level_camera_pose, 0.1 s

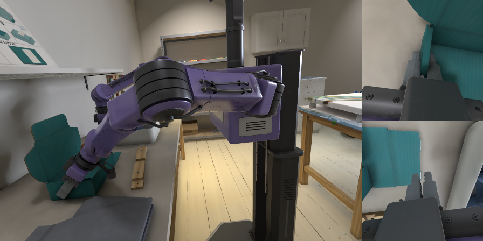R -390 272 864, -9 100 3, -23 -5 97, 8. L -407 335 519, -69 72 -3, -4 0 100, 13. Base. Camera 363, -2 25 97, 100 9 0
R402568466491600503477495597008 L398584380431572497496500600013 B500500500

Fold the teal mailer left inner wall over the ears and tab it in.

R401574467490599504493495600000 L398588379431572497496500600004
